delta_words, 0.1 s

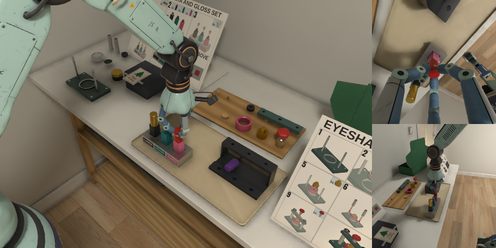R -19 642 671, 0 100 0, -61 0 -79, 17, tips 0 -16 146, 14 8 146, -16 9 146. Base. Camera 766, 0 68 73, 100 0 0

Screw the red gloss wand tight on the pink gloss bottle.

R right 0 ccw 2 close 15t500505498i494497497m507496497
